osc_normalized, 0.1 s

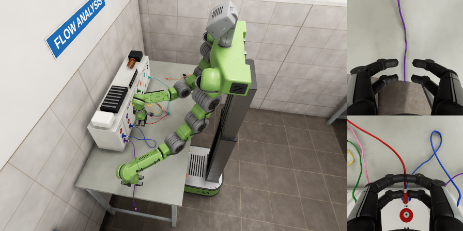R 501 88 122, 4 -2 -100, -2 100 -2, 0, tips 19 -6 132, 18 4 131, -18 11 130, -18 -11 130. L 445 496 61, 2 -16 -99, -99 -12 0, 26, tips 19 21 131, 18 -21 131, -18 -21 130, -18 21 131. Base. Camera 124 901 1284, 11 -62 -78, -98 -18 0

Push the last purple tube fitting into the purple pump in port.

[0.024, 0.002, -0.016, 0.000, 0.000, 0.000, 1.00, 0.000, 0.000, 0.000, 0.000, 0.000, 0.000, 0.000, 0.000, 0.000, 0.000, 0.000, 0.000, 0.000, 0.000, 0.000, 0.000, 0.000, 0.000, 0.59, 0.000, 0.000, 0.000, 0.000, 0.000, 0.000, 0.000, 0.000, 0.000, 0.000, 0.000, 0.000, 0.000, 0.000, 0.000]
